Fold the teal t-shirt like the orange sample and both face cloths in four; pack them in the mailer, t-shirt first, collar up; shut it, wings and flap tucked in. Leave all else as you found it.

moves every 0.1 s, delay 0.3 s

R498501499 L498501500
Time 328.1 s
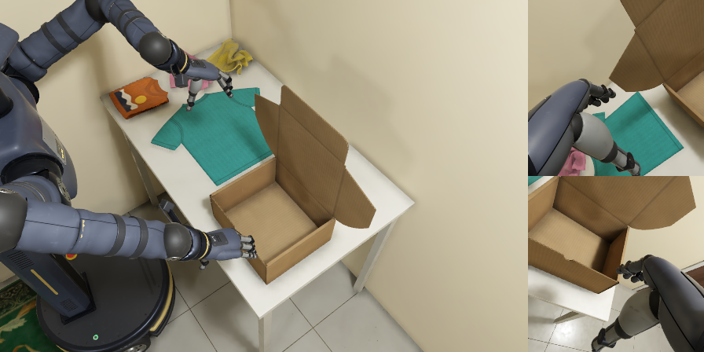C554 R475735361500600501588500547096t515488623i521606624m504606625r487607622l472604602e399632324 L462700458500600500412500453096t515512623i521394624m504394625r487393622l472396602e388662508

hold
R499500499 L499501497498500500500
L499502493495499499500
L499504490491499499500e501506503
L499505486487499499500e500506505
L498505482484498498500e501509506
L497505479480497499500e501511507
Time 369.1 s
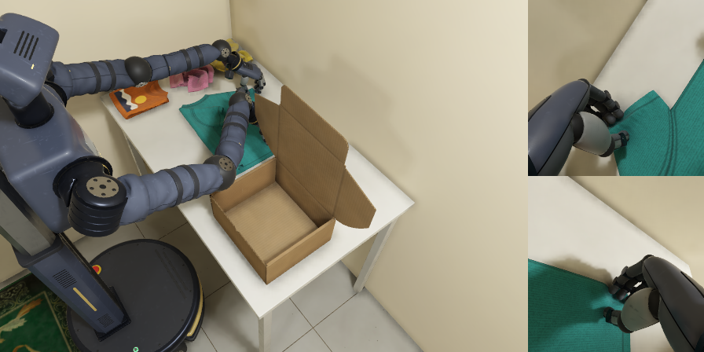C554 R506785494504599487597500524019t514529624i521564625m504563625r488563622l472565609e469725415 L487784556500600501401500487019t515471624i521436625m504437625r487438622l472436609e397724513

R497503499t500504500i500495500m500495500r500495500l500496500 L495504500t500496500i500505500m500504500r500506500l500505500
R497503499t500504500i500495500m500495500r500495500l500496500 L495504500t499496500i500505500m500504500r500506500l500505500
Rt500504500i500494500m500495500r500495500l500496500 Lt499496500i500506500m500504500r500505499l500505500
Rt501504500i500494500m500494500r500495500l500496500 L498504500t500495500i500506499m500505500l501505500
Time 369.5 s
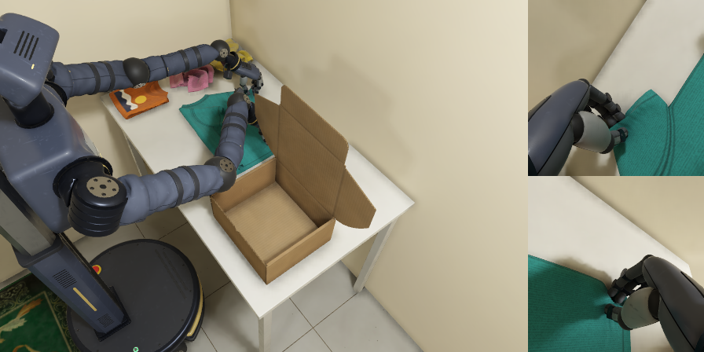C554 R505785494504599487597499524008t515535624i521559626m504556625r488556622l472560609e469725414 L486784556501600501401501487008t516465624i521442625m504443625r487446622l472443609e395725514

Rt501505500i500493499m500495500r500496500l500496500 Lt500495500i500507499m500505500
Rt500505500i500492498l500495500 Lt500493500i500503499m500505500
Rt500507500l501495500 Lt500495499m500501499
Rt501512496i500492497m501495497 Lt502479492i498512495m500505497
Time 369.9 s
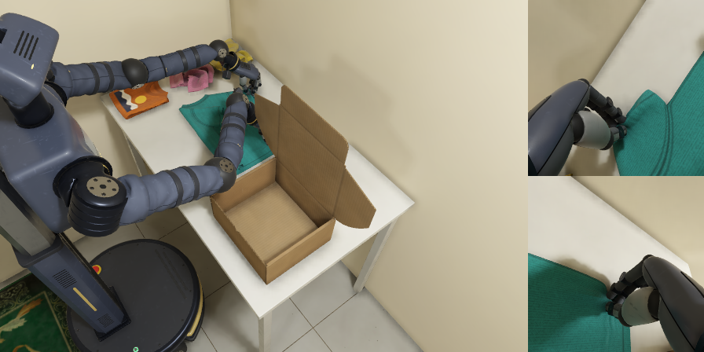C554 R504784493504599487597499524000t515538624i521554626m504550626r487550622l472555609e469726414 L485784556501600501401501487000t515462625i521447626m504447625r487453621l472449609e394726514

Rt504527488i498484493m501491495 Lt504465482i497521491m501510494
Rt506540477i497476488m502487492 Lt506456474i497526487m501513493
Rt506542475i495476487m502486492
Rt506531480i494482490m502489494 Li496526487
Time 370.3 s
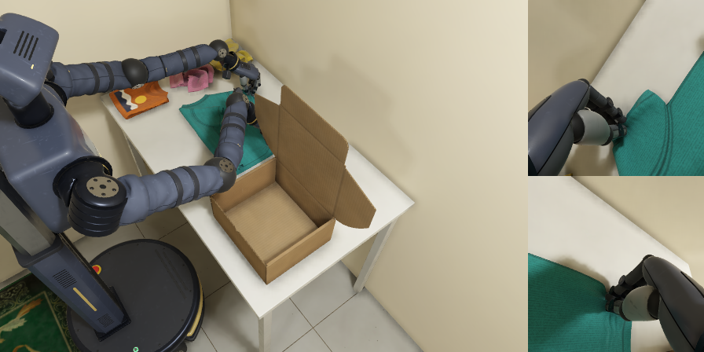C554 R504784493504599487597500524000t514539626i521551626m504549627r488547622l473549609e469726414 L485784556500600501401501487000t515461626i521447626m504449626r487453621l473451609e394726514

Rt507528482i496481489 Lt506458475
Rt507527482
R500501499m502489493 L498500499
R500497499 L497492498
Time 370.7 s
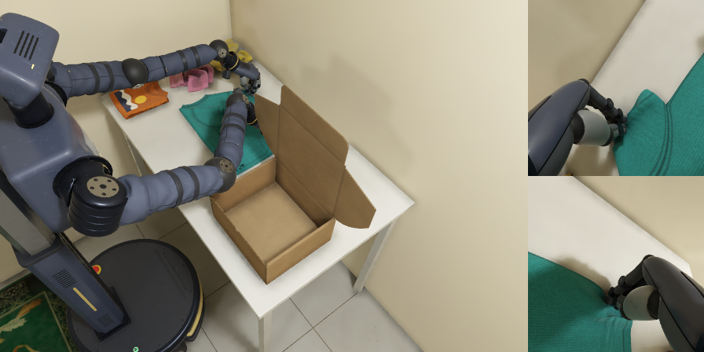C554 R504785493504599487597500524000t513553620i522545624m503546625r488547622l473549609e469726414 L485784556500600501401501487000t515459625i522448626m508449626r487453621l473451609e394726514

R500494499 L496483498500500500500
R499493499500500499500 L495479497500499499500
R497494499 L492481494500499498500
R497495498501500498500 L489483493500499498500
